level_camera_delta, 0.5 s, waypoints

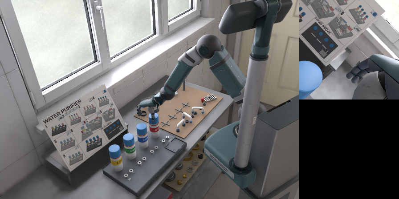R -83 987 1255, -10 99 7, -83 -12 55, 74, tips 18 -1 124, 21 88 126, 4 88 125. Base. Camera 1166, -4 57 82, 100 6 0

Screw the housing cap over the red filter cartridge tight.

R495500554500508501489t493511500i500500500m500501500 B500500500
